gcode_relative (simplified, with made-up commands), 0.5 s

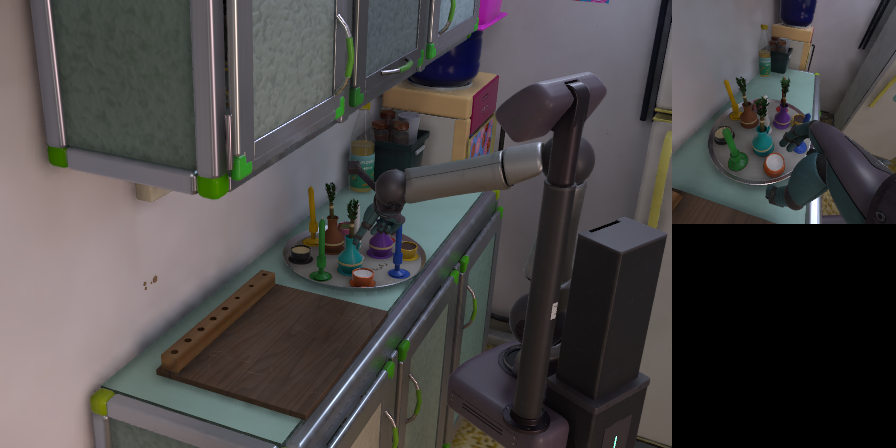R 481 121 167, 44 21 -87, 42 -91 -1, 60, tips 15 9 124, 23 84 125, 7 84 125, -10 40 66, -22 39 59. Base. Camera -867 1236 976, 72 -55 -41, -60 -80 3

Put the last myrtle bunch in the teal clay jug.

M2
